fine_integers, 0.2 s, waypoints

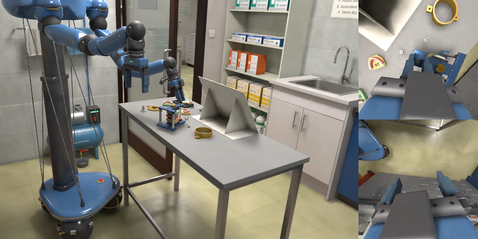R 707 -447 342, 0 0 -100, 94 -35 0, 94. L 715 97 149, 38 -6 -92, -18 -98 -1, 24. Base. Camera 1282 -1527 648, -31 89 -34, 94 35 4
70746,-44747,34249,25799,17910,22,9400,71453,9710,14860,30401,-2800,6177,2427,0,0,0

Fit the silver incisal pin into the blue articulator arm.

70725,-44750,34260,25798,17910,24,9400,70034,9976,17515,30402,-2802,6178,2427,13,-12,-1
